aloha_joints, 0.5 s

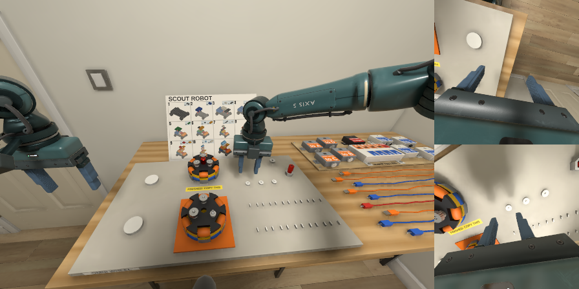R joints 122 27 -127 94 -61 70 62, 483 -138 92, 0 0 -100, -16 -99 0, 40. L joints 109 71 -90 114 -77 104 -134, 385 323 158, 0 0 -100, -1 100 0, 90. Torso joints 296. Base. Head -4 32. Camera 119 -6 426, 84 -6 -53, -7 -100 0
[1.894, 1.233, -1.563, 1.993, -1.344, 1.808, -2.342, 0.82, 2.137, 0.465, -2.212, 1.637, -1.058, 1.222, 1.075, 0.37, 0.296, 0.000, 0.000, 0.000, -0.069, 0.561]

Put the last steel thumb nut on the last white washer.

[1.895, 1.233, -1.563, 1.992, -1.344, 1.809, -2.342, 0.82, 1.978, 0.560, -2.168, 1.310, -1.128, 1.324, 0.305, 0.37, 0.296, 0.000, 0.000, 0.000, -0.067, 0.564]
